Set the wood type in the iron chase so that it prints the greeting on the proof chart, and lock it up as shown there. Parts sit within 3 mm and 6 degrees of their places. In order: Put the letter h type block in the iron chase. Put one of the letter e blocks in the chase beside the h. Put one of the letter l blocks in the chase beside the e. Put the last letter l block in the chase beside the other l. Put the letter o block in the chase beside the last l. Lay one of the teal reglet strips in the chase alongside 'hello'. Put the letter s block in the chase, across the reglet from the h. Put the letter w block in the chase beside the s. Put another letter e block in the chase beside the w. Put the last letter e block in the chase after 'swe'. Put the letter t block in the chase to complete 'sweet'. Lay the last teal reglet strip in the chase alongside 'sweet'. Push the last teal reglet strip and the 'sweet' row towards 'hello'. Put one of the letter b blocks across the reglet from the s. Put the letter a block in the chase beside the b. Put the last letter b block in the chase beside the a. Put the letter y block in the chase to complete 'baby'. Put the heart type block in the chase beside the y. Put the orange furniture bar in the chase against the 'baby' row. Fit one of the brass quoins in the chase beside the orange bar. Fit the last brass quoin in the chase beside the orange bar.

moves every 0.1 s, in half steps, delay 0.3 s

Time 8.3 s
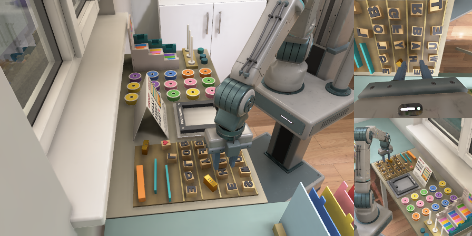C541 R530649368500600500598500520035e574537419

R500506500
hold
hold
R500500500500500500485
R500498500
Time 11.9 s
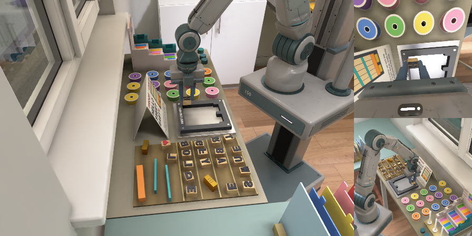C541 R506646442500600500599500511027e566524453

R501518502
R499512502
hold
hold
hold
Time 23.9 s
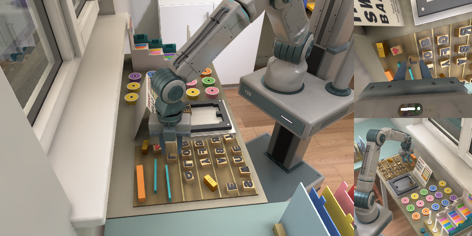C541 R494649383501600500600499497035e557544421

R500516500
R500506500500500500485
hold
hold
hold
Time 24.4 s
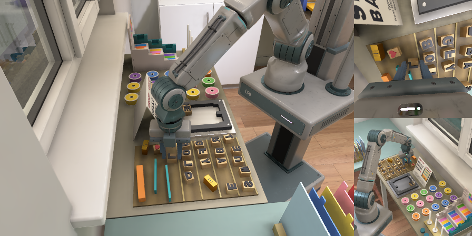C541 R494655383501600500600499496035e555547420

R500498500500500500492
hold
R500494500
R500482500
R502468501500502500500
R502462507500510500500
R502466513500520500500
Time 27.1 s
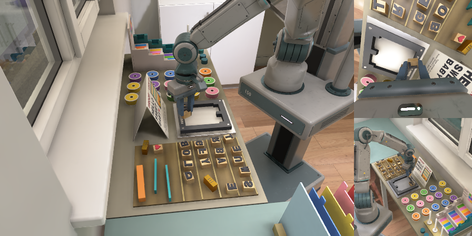C541 R506645424501600500413500451027e576535420

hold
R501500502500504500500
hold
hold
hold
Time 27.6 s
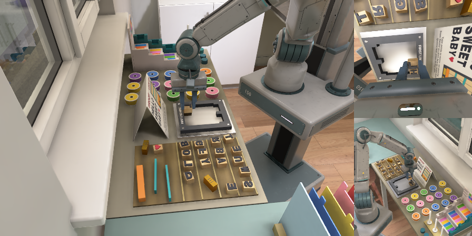C541 R507646430500600500401500489027e578536418

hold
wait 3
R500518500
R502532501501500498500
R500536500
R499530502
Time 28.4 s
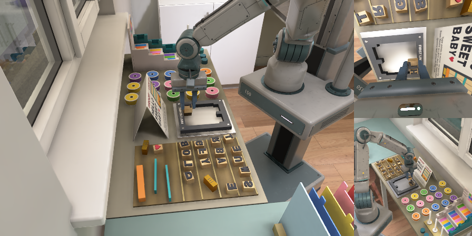C541 R507646430500600500401500489027e578536418

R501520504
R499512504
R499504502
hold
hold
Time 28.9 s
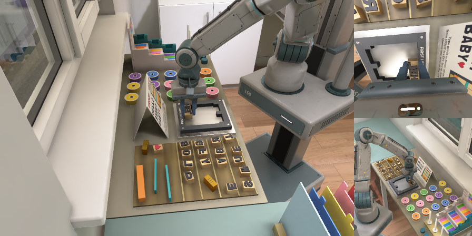C541 R508654431501600500401501490027e574539416

R499500502500498500510
R499498502500498500504
R499498502500500500500
hold
R500498500
R500492500
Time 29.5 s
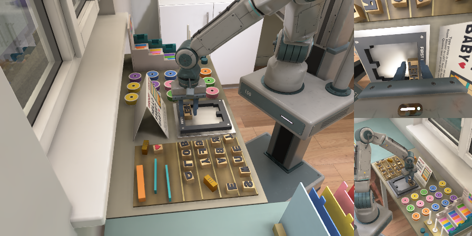C541 R508654431501600500401501489031e573539417

R501486498
R499478489
R499474475
R499478452
R499486429500500500504e524514474
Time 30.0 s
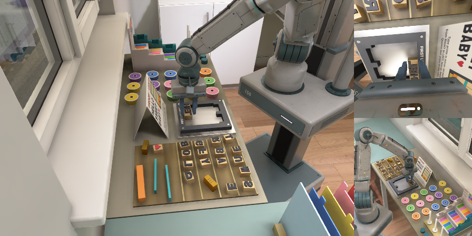C541 R508652431501600500401501489031e575538417

R499492410e525524463
R498496399
R497498393
R497500393
R499502394
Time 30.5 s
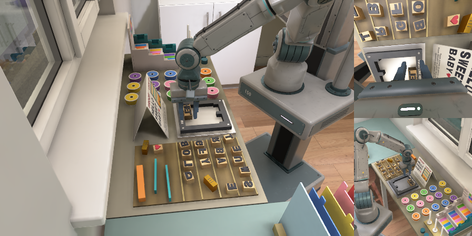C541 R507648414501600500401501489035e581542410

R499504396
R498506404
R498508418
R498506443e500528477
R500506465
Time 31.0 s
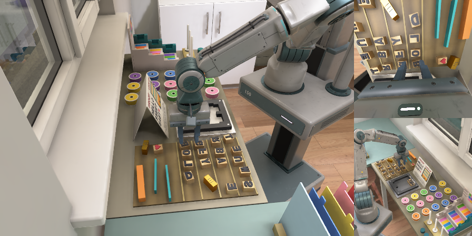C541 R507648386501600500401501489035e583551401

R501504484
hold
hold
hold
hold
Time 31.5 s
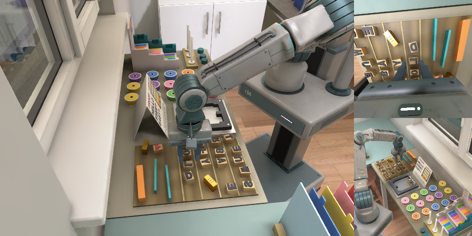C541 R506649375501600500401501490035e583556398

R498514501
R497528503500502500500
R497532503
R498524501
R499514502
R500506500500500500485
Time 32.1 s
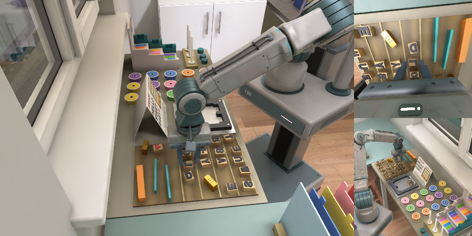C541 R506654376501600500400501490035e582557397

R500500500
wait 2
R500498500500500500492
hold
R500494500
R500482500
R499468502500498500500
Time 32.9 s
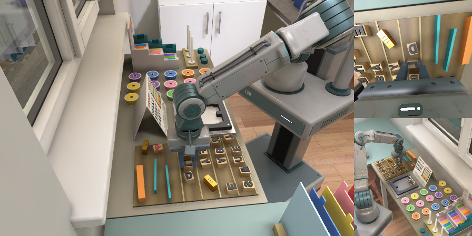C541 R506656376501600500400501491027e581558397

R500462506500490500500
R501464513500478500500
R499474525500458500500
R500486535500438500500
R501492546501420498500e488464534
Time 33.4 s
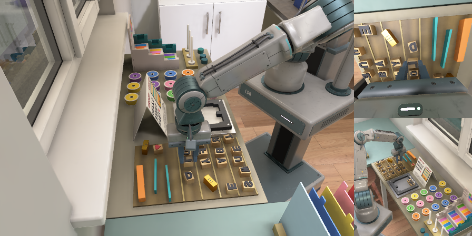C541 R506649376501600500401501485027e582554400

R503494549501410498500e487462538
R502494552500406500500e483460545
R502494552500404500500
R502496552500404500500
R502498552502404501500
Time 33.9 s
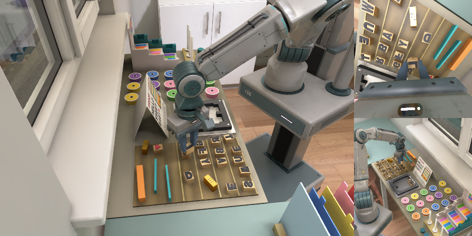C541 R506646387502600500430501428027e579544409

R501498554502404501500
R504498553500404500500
R504498553501404498500e484474548
R502500552501404498500e485476546
R502502551500404500500e484478548
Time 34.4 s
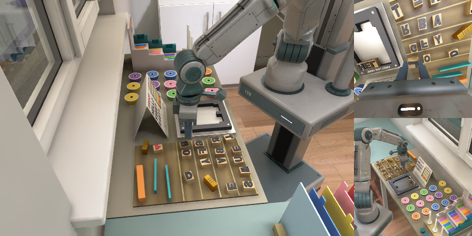C541 R507645400501600500511500401027e574534423

R502502552500404500500e486478550
R504502553500404500500e486480548
R502502552500406500500e487482546
R501502548500414500500
R503502540502426501500
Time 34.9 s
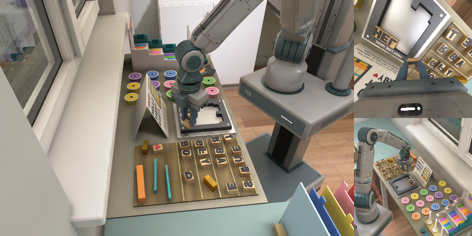C541 R508645414501600500583499444027e569528436

R502502528502446501500
R501502517500466500500
R500502508500484500500
hold
hold
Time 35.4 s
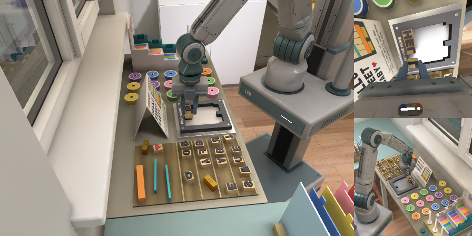C541 R508646424500600500600500506027e567526444

hold
R500516500
R500530500
R499536502
R499530502
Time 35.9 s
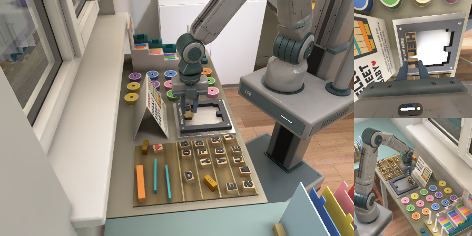C541 R508646425500600500599500510027e567526444

R499520502
R499512502
hold
R499500502
hold
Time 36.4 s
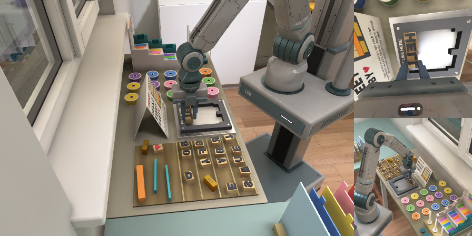C541 R508653425500600500599499510027e563529442

hold
hold
R499500502500500500510
R499498502500500500504
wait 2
R501498498
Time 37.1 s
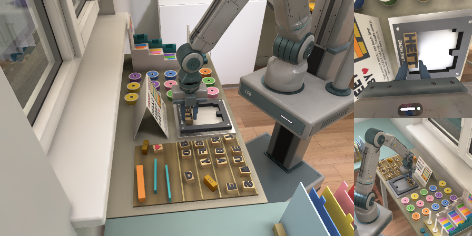C541 R508654425501600500599499510037e563529442

R500494500
R501486498
R501478490
R498472479
R496478457
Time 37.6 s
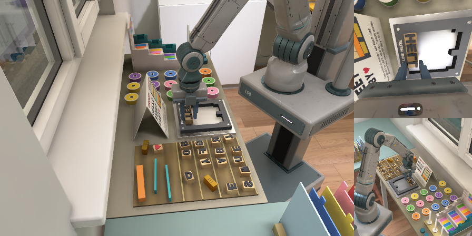C541 R508653425500600500599499510031e563528442

R495486438500502500504
R494492419
R494496411e501522454
R493500407e498526449
R493504409e495530451
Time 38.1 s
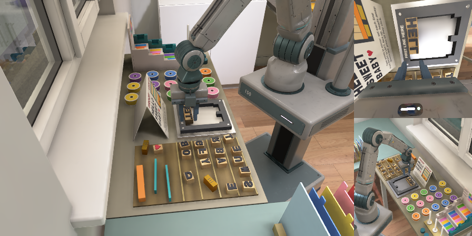C541 R507647413500600500600500509035e566529438

R493504417
R496506428500502500500
R496506447
R497508468
R498506487498500499500
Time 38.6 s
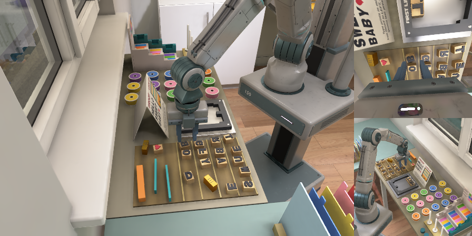C541 R505648390501600501600499509035e565536426

hold
hold
hold
hold
R500512500
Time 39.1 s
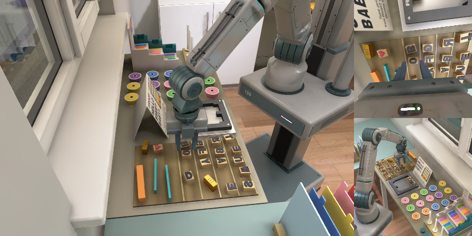C541 R505649386501600500600499508035e564538424

R500526500
R500530500
R500524500
R502514501
R500506500
hold
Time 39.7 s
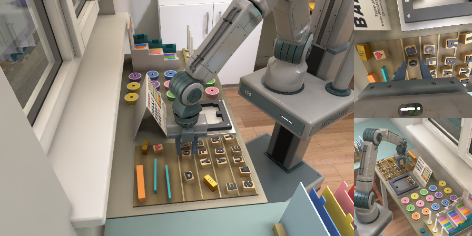C541 R505654386501600500600499508035e562540423

R499500502500500500485
hold
hold
hold
R500496500500500500492
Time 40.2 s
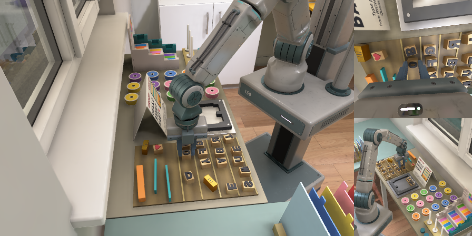C541 R505655386501600500600499508027e562541422

R500482500
R500466500
R501460511
R504464524
R505472547
R507482569
R510490590500498500500
